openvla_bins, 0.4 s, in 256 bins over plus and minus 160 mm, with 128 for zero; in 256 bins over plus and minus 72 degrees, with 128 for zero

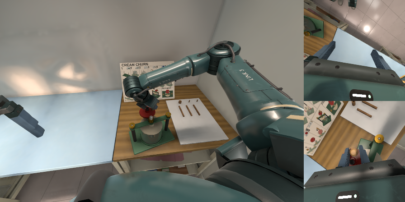R 5 24 535, 34 35 87, 78 42 -47, 28. L -323 87 219, 0 75 66, -91 27 -31, 110. Base. Camera 1411, 0 -75 -66

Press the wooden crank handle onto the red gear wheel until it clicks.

128 110 113 128 128 128 65 128 128 128 128 128 128 255 128 128 128
